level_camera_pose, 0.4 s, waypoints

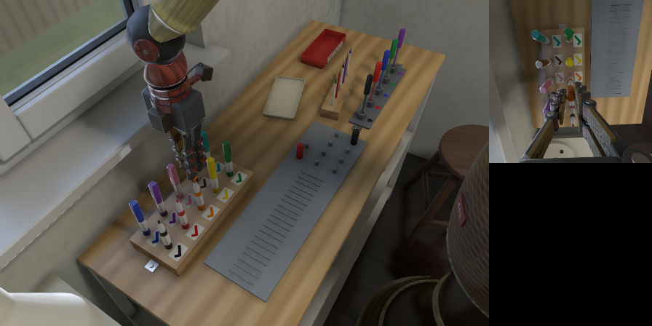R -140 570 496, 1 100 0, 83 -1 -56, 15. Camera 755, -4 76 65, 100 6 0
R465642374501600500583499444015

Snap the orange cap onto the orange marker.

R465654374501600500583499444000
